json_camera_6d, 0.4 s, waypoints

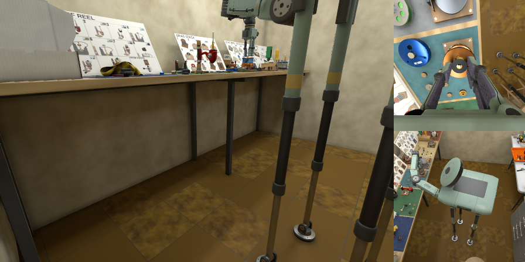R 345 -521 1320, 1 95 30, 57 24 -78, 33. Base. Camera 802, -2 -95 -30
{"arm": {"position": [0.345, -0.521, 1.320], "rotation": [0.820, -0.184, 0.541, 0.572, 0.242, -0.784], "gripper": 0.033}, "base": [0.000, 0.000, 0.000]}

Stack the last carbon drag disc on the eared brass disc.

{"arm": {"position": [0.345, -0.516, 1.322], "rotation": [0.820, -0.184, 0.542, 0.572, 0.248, -0.782], "gripper": 0.030}, "base": [0.000, 0.000, 0.000]}
